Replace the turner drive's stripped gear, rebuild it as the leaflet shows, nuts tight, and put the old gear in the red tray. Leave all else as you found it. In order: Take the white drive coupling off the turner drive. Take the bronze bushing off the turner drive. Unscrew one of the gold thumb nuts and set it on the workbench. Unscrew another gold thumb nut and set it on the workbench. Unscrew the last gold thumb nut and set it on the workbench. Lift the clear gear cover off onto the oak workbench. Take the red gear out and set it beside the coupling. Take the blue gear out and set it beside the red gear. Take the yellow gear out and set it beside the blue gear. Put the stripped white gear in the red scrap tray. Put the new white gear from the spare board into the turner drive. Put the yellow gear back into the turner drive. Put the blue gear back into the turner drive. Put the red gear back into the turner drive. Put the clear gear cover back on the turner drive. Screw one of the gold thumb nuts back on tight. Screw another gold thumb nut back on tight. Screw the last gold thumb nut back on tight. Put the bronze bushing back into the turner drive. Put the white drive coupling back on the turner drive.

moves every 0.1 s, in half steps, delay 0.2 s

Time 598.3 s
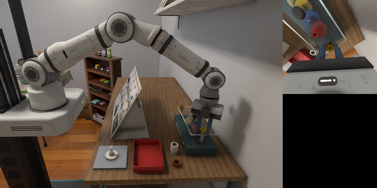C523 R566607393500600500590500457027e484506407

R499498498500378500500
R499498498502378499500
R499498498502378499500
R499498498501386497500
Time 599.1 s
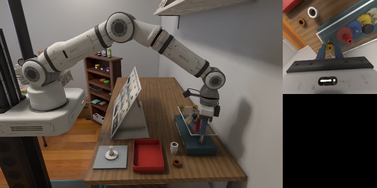C523 R566607393500600500537500593027e483506407

R500498500500502500510
R500498500500510500507
R500498500500550500500
R500498500500594500500
R500500500500616500500
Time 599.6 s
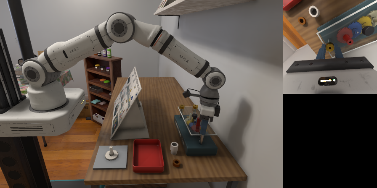C523 R566607393500600500537500593029e484506407

R499500498500622500500
R499500498500622500500
R498500501498622501500
R498500501499622503500
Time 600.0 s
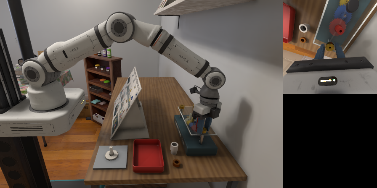C523 R566607393500600500591500542033e483506406

R500500500501622502500
R500500500500622500500
R500500500498622501500
R500498500498622501500
